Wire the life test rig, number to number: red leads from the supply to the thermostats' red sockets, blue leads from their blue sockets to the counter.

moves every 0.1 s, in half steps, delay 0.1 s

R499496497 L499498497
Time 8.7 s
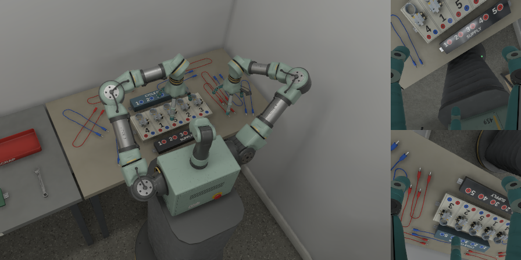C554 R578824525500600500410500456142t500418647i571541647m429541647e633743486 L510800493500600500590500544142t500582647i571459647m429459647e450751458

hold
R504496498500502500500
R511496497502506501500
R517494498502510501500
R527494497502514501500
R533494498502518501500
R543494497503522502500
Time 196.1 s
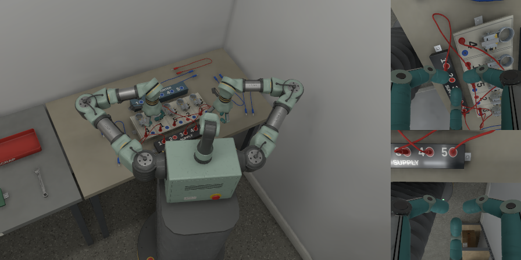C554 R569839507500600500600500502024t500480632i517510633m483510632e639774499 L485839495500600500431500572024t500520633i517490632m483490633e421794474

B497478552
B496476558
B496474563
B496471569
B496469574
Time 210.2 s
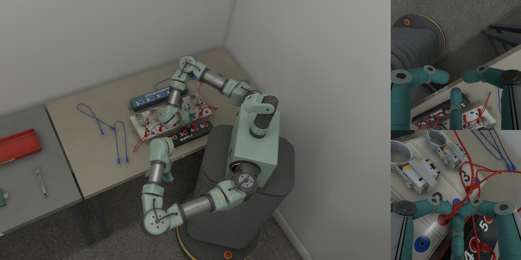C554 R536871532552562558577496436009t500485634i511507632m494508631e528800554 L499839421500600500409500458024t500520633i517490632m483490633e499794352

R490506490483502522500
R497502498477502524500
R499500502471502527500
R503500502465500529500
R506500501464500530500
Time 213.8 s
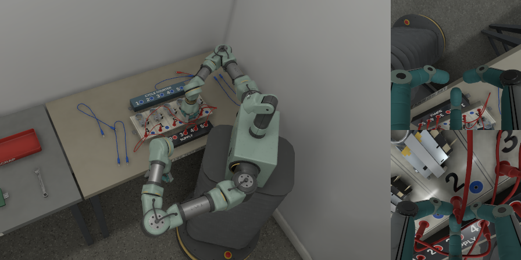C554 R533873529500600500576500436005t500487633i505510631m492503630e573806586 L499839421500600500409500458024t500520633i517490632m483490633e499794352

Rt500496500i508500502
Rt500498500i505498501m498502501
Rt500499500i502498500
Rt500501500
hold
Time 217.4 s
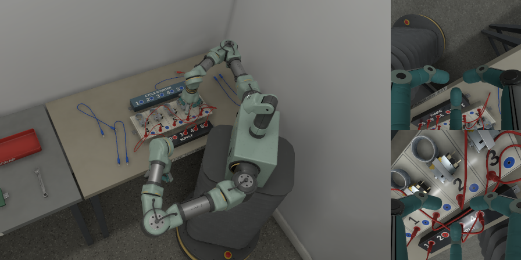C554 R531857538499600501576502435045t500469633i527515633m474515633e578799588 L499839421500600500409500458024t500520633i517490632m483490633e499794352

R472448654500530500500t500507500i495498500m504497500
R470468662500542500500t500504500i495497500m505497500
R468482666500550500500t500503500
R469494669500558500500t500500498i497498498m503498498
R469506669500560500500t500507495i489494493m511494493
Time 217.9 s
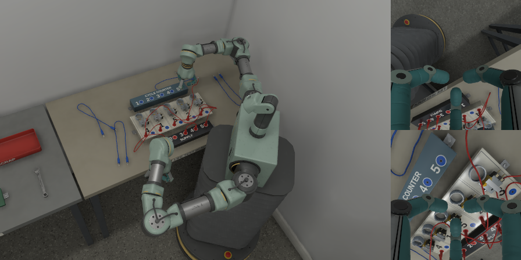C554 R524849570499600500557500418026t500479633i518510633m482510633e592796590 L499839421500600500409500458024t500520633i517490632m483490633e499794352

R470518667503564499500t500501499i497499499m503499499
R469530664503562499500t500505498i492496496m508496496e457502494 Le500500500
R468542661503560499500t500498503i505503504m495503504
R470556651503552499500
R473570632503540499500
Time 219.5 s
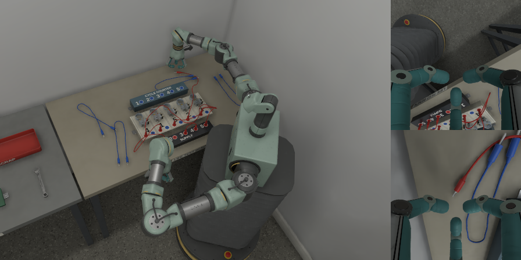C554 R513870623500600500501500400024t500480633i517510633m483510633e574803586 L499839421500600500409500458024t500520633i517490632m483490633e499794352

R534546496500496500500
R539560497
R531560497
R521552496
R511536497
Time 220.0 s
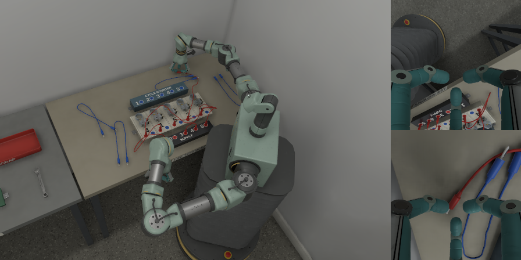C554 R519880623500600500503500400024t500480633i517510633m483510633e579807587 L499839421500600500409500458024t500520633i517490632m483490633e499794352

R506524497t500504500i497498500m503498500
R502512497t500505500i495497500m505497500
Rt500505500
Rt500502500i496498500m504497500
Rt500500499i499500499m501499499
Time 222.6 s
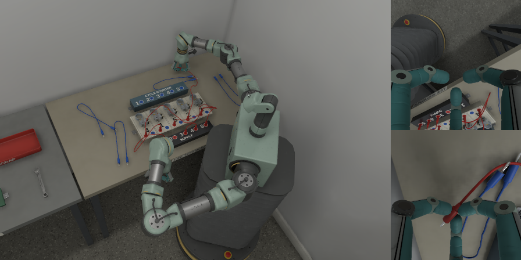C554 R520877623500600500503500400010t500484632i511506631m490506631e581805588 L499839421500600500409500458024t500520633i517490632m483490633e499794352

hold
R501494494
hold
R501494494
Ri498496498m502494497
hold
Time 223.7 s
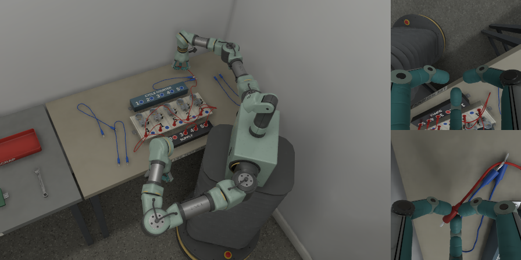C554 R520871621500600500503500400010t500484632i511506631m490506631e582803588 L499839421500600500409500458024t500520633i517490632m483490633e499794352

R499392384519470483500
R500406362525460477500
R497426344528452470500
R497442335529448466500i499495498m501495498
R496458330527446460500e405448473
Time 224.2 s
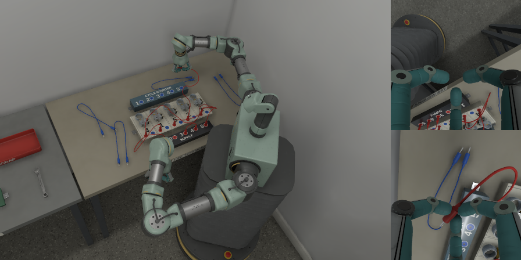C554 R520852596512598517529513405010t500484632i511506631m490506631e585795589 L499839421500600500409500458024t500520633i517490632m483490633e499794352

R498470326527446456500e375428457
R498480326525448452500e350412433
R500486325524450449500e333416410
R499496327521452447500e324444388
R499504327520454445500e321470366
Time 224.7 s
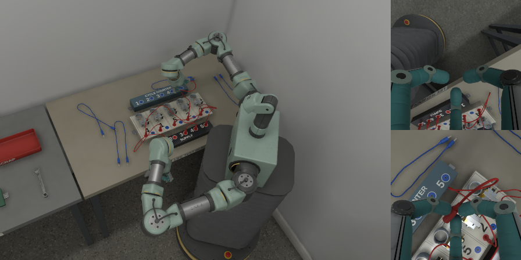C554 R520847561530585543566514427010t500484632i511505631m489506631e561781580 L499839421500600500409500458024t500520633i517490632m483490633e499794352

R499516327516458444500
R501526328515462446500
R501540333511468449500t500507497i494497496m506496496
R500552339508472454500e382546320
R500568358505482466500
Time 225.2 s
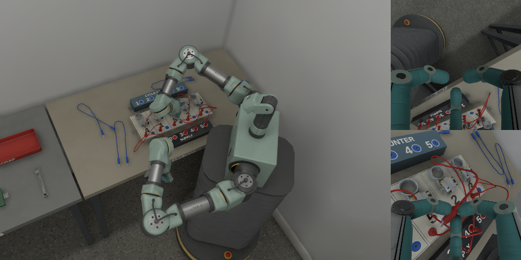C554 R520851527544564563586492449010t500485632i510506631m490506631e526780548 L499839421500600500409500458024t500520633i517490632m483490633e499794352

R501580381503488479500
R503580419501494489500
R503570454t500505497i496496497m504496497
R504546481i497497498
R503524495t500504498m503497498
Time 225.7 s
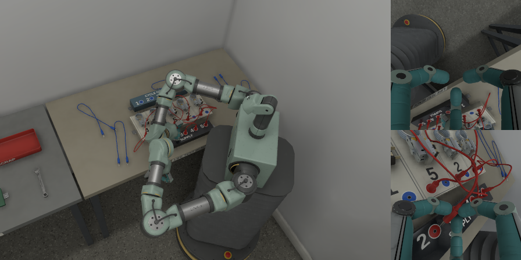C554 R519866506547556568587481455009t500485632i510507631m491507631e513794523 L499839420500600500409500458024t500520633i517490632m483490633e499794352

hold
hold
hold
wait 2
R502498504
R503498506
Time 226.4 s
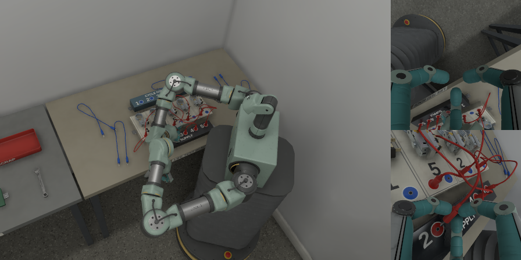C554 R519868506547556568588481456010t500485632i510507631m491507631e513797522 L499839420500600500409500458024t500520633i517490632m483490633e499794352

hold
hold
hold
R502500501
R503510495498500499500
R503522490
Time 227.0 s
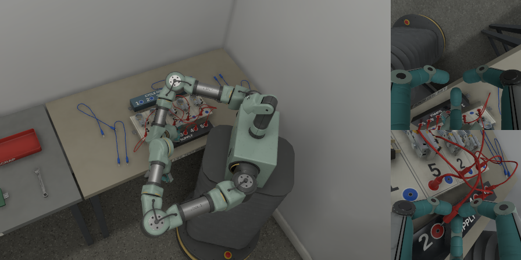C554 R519868507547557568588481455010t500485632i510507631m491507631e513797522 L499839420500600500409500458024t500520633i517490632m483490633e499794352

R504524489
R501520489
R500508488501502505500
R496502486504506509500
R494498483504510518500
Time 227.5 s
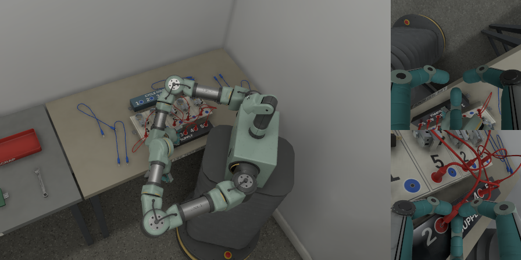C554 R519872504547557568587482455010t500485632i510507631m491507631e512800520 L499839420500600500409500458024t500520633i517490632m483490633e499794352

R491498479500510525500t500505497i495496496m503495497
R490500473493508533500t500506497i494496496
R492504474487506534500t500506496i493496495m503494496
R492506482483504530500i494496496
R497504494480502523500m501494498
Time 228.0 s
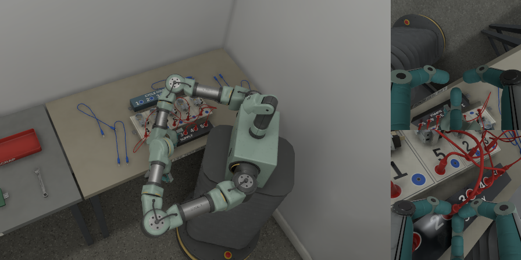C554 R517872499539567563587497450008t500484633i509507630m493507630e513801522 L499839420500600501409500458024t500520633i517490632m483490633e499794352

R499502502475502520500
R502500504468500521500i497494497m500499501
R504500505462500522500e537526585
R507500504458500525500
R507500504458500525500t500506496i497492496m501501500
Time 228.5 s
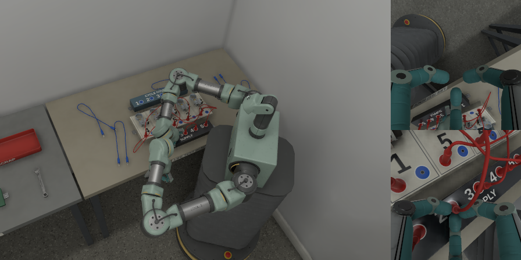C554 R516874498527584547586500450007t500485632i508508631m493503629e517803534 L499839420500600501409500458024t500520633i517490632m483490633e499794352

R508498502458500525500m503500498
R506498501458500525500
R504498500458500525500
R502498504458502525500
R501496507461500524500
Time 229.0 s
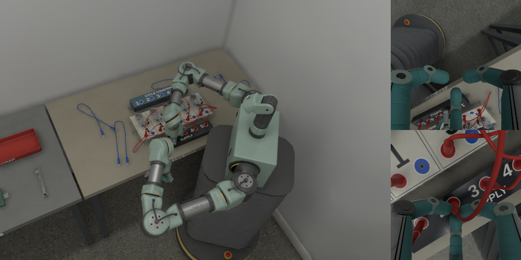C554 R516874498511597519586500450006t500485632i508508631m495503628e528810552 L499839421500600500409500458024t500520633i517490632m483490633e499794352

R501496510469500519500
R501496510476500514500
hold
R501496507
hold
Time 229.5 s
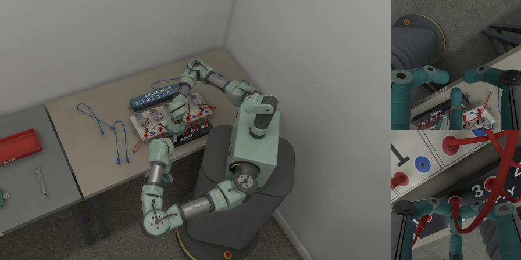C554 R516874498501600500586500450006t500486632i508509631m494504629e539815564 L499839420500600501409500458024t500520633i517490632m483490633e499794352

hold
R502498501i498490496
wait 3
R502498501
hold
hold
Rt500505497i499489496m501500499
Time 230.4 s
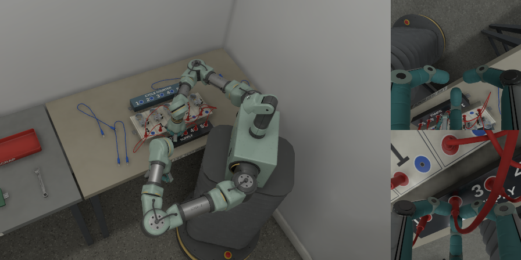C554 R516874498500600500586500449006t500485632i508509631m494504628e540816564 L499839421500600500409500458024t500520633i517490632m483490633e499794352

Ri498491496
R501498503t500503499i499496499
R501498507t500500499i500501500m500500501
R500498509t500498500i501501500m498501500
Rt500497500i502501500m498501500
hold
Rt500500499i502500500
Rt500501500
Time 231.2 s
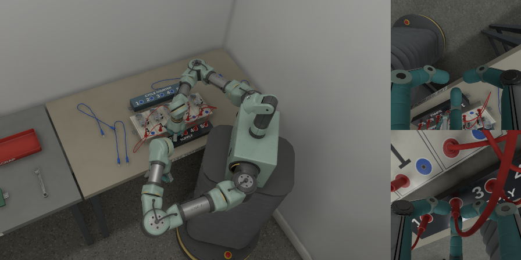C554 R516874499500600500586500449011t500483632i509510631m492506629e540816565 L499839421500600500409500458024t500520633i517490632m483490633e499794352

hold
R502490501
R502474501t500501501i502498501m497501503
R502470501i503497501
R503476499t500506497i495494497m504497498
Rt500513491i485490488m515491488
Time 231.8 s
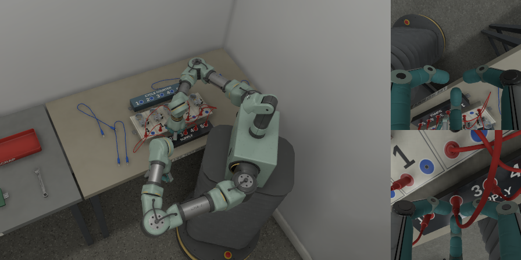C554 R516871499500600500586500449012t500485633i512508632m489506632e540814565 L499839421500600500409500458024t500520633i517490632m483490633e499794352

Rt500519486i477487479m523487478
Rt500500501i500500501m500500501
Rt500505498i493496496m507496496
Rt500510494i487492490m513492490
hold
R502502501t500509494i488493491m512493491
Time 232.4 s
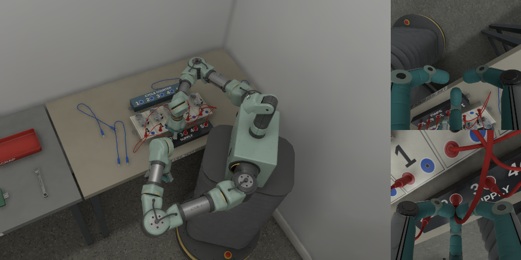C554 R516870499500600500586500449002t500490631i508505630m493504630e540813565 L499839421500600500409500458024t500520633i517490632m483490633e499794352

R502510501t500508495i490494493m510494493
R502516501t500506497i492496495m508496495
R503522499t500504498i494497497m506497497
R504526500t500503499i496497498m504497498
R502528501i496497498m504498498
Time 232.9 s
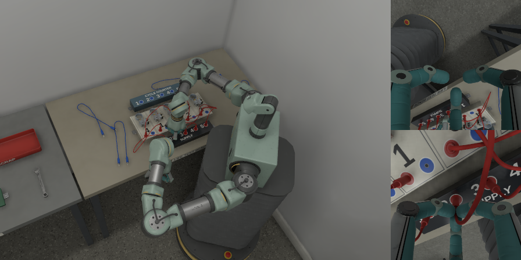C554 R516871499500600500586500449002t500490631i508505630m493504630e540814565 L499839420500600500409500458024t500520633i517490632m483490633e499794352

R502526504t500502500i497498499m503498499
hold
Rt500503500i495496498m505497498
Rt500506498i492494495m509495495
R503518502t500507497i490493494m510494494
Rm510493493
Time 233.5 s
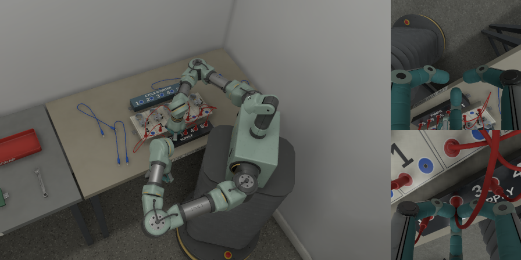C554 R516872499500600500586500449003t500490630i509506630m493505630e540815565 L499839420500600501409500458024t500520633i517490632m483490633e499794352

R503516502t500506497m510494494
R503506502500500500500t500499499i497497497m502498497
R502498501t500488503i510504501m490505501
R502494501t500480504i517509503m482510503
R502486501t500479505i519510504m480512504
R504474500t500488502m487508502
R505460503t500496500i505503500m494503500
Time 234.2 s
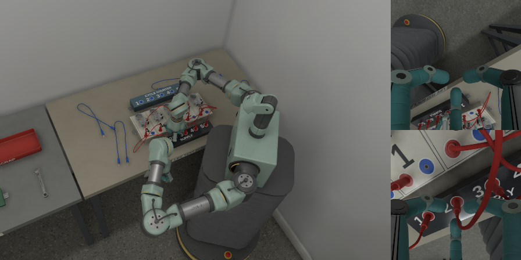C554 R515872499500600500586500449035t500473634i521512632m479512632e540814565 L499839421500600500409500458024t500520633i517490632m483490633e499794352

R506440513i501501500
R509424533t500501499
R519414571
R529416606500492500500t500503499i496497500m504498500
R537430636502474501500t500510499i491495500m510495500
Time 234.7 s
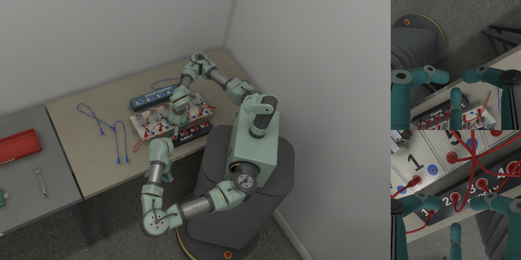C554 R517860504500600500586500449045t500469633i526515633m473515632e543806569 L499839421500600500409500458024t500520633i517490632m483490633e499794352

R542446648504452500500t500507499i496497500m509495500
R542462644504434500500t500505500i495497500m504498500
R538474635507422499500t500503500i497498500m503498500
R534484623507416499500
R531490615510412499500t500498500i499500500m501500500
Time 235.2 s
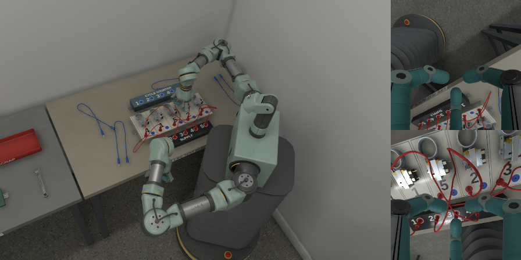C554 R524849533499600502598502480028t500478633i519511633m481511633e570795585 L499839421500600500409500458024t500520633i517490632m483490633e499794352

R528494608510410499500t500503498i492496496m508496496
R530498605510408499500t500499500i499500500m501500500
R529500602509408496500t500505498i493496496m506496496
R529502602509408496500t500501501i503501502m497501502
R529504599510408494500
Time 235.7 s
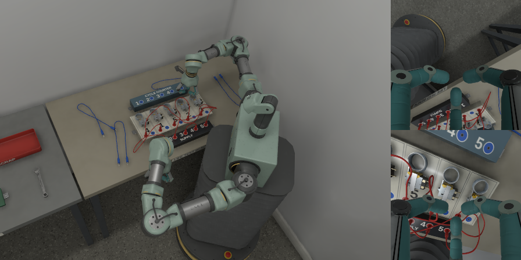C554 R530848557497600506590500543020t500479632i515509631m486509631e592794590 L499839421500600500409500458024t500520633i517490632m483490633e499794352

R527508598512406495500i504502502
R527510598513406494500
R529512599513404494500m499501500
R529516602512404491500
R529522606513404489500
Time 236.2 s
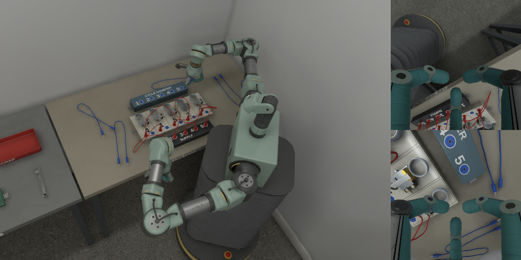C554 R535851578495599511544492589023t500481633i517510633m483510633e606796591 L499839421500600500409500458024t500520633i517490632m483490633e499794352

R531530612513402489500
R534538618513404489500
R534554618512418491500
R532566610511438493500
R524570583507464495500
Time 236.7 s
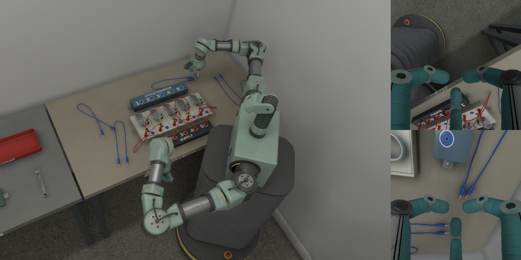C554 R541858603493599515478484596023t500480633i517510633m483510632e616798590 L499839421500600500409500458024t500520633i517490632m483490633e499794352

R517562551504482498500
R508540523
hold
hold
hold
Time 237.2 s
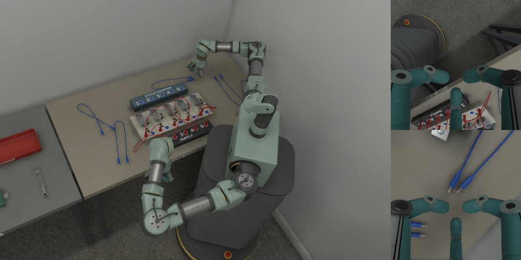C554 R544870614493598517462482591023t500480633i517510633m483510632e616799589 L499839421500600500409500458024t500520633i517490632m483490633e499794352

hold
hold
hold
R501496494
hold
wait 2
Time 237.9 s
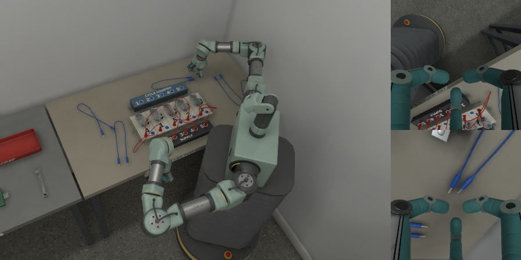C554 R544870614493598517462482591023t500480633i517510633m483510632e616799589 L499839421500600500409500458024t500520633i517490632m483490633e499794352

hold
R491512492502498501500
R478528485
R468548479502496501500
R465558480
R471558486
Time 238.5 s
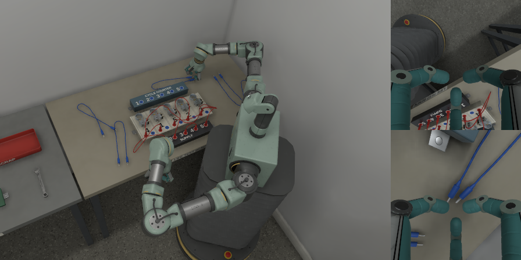C554 R540875612492598518461481590023t500480633i517510633m483510632e613799590 L499839421500600500409500458024t500520633i517490632m483490633e499794352

R483548493
R493534496
R498522499t500504500i496498500m503498500
Rt500505500m504497500
Rt500505500i496498500
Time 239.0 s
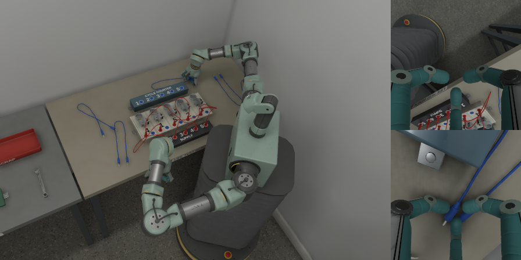C554 R537885611492598518461481590020t500482632i516509633m484509632e607800590 L499839421500600500409500458024t500520633i517490632m483490633e499794352

Rt500504500i496498500m504497500
Rt500499500i499499499m502499499
Rt500501498i496498497m504497496
Rt500503497i494496495m507496494
Rt500505497i494496495m507496495
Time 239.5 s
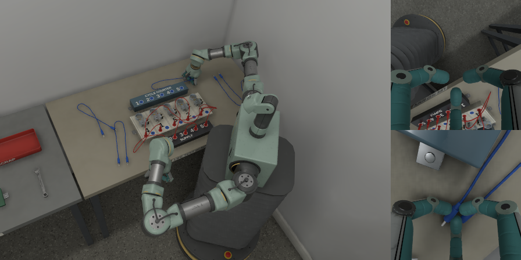C554 R537885611492598518461481590013t500485632i512507631m487508632e607800590 L499839421500600500409500458024t500520633i517490632m483490633e499794352

Ri495496497m506496497
Rt500505498m504495498
Rm502495498
hold
R501498498
